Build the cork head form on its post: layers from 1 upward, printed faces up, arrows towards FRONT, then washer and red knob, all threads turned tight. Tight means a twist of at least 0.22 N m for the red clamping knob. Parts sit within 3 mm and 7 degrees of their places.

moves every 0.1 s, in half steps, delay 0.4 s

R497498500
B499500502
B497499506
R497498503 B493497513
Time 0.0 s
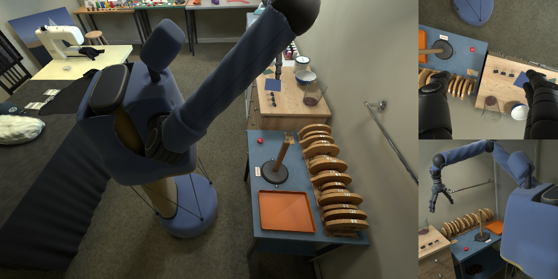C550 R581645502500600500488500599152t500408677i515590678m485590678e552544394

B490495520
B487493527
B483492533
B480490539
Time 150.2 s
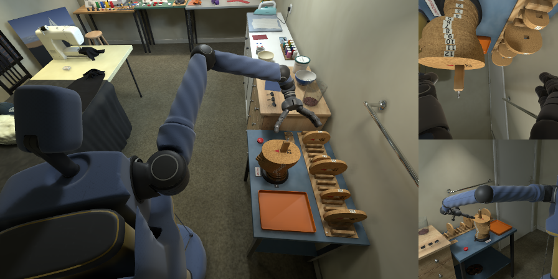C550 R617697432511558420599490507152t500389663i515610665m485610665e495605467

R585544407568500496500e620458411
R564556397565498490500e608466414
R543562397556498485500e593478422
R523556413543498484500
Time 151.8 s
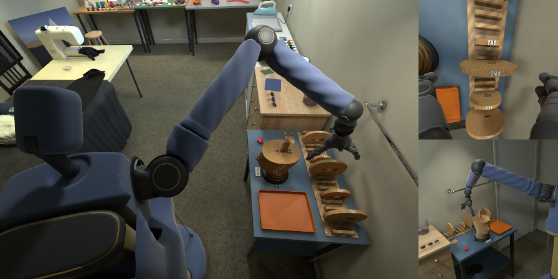C550 R652719400519598499598481493152t500389664i515610665m485609665e543581432

R508552497t500505503i500498502m500499501e531542492
R503524497t500495497i500503499m500503499
R498506499t500497498
hold
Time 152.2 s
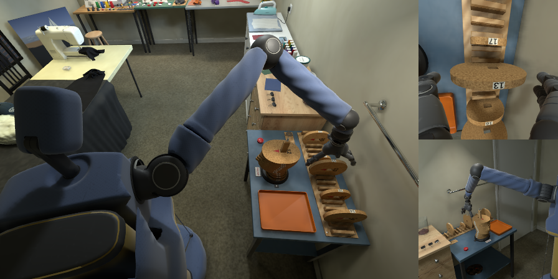C550 R655736400518598499598481493152t500395668i515605668m485605668e550591430

hold
hold
hold
Rt500506504i500494504m500495504
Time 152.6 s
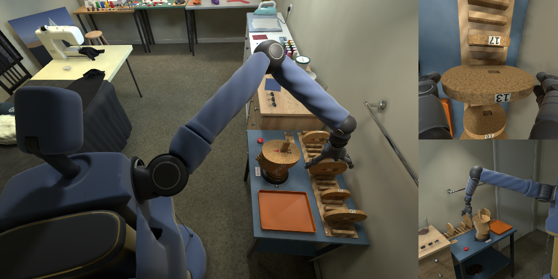C550 R656739400519598499598481493152t500391666i515607667m485607667e552593430

Rt500512508i500488508m500489508
Ri500488508m500489508
Rt500510507i500493505m500488508
Rt500502500i500499500m500497501
Rt500509504i500493502m500491503
Rt500517506i500487504m500485505
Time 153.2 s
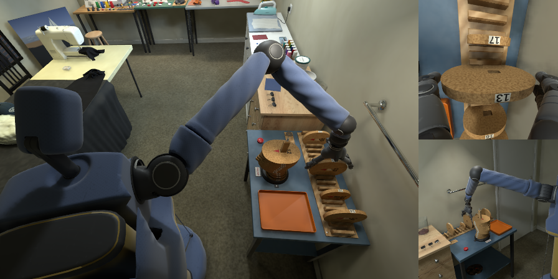C550 R656740400519598499598481493152t500398670i515601672m485602671e552593430

Rt500519507i500486505m500483506
Rt500519508m500483507
R500496497t500522509i500488506m500477510
R497488497i500490505m500476510
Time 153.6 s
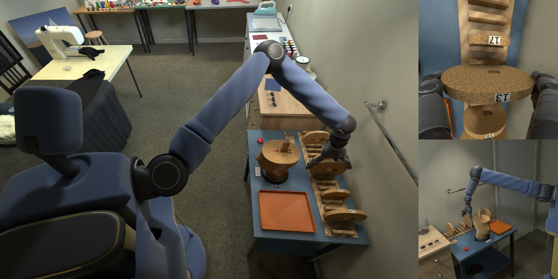C550 R656739400519598499598481493152t500400671i515599673m485600672e552593430

R493470499t500522509
R484444500
R469412502e465454509
R455388503e451438510
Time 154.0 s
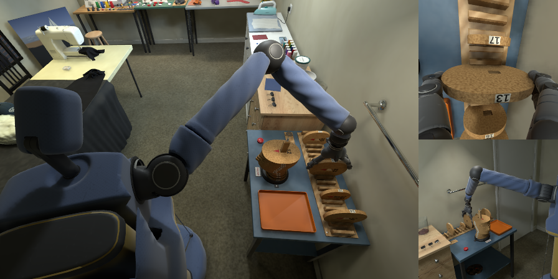C550 R656739399519598499598481493152t500402673i515593675m485601672e552593430

R445374502i500492503m500475509e437430511
R443368501497500500500e429434515
R449364503487500499500e418448527
R458366506473500500500e407474546
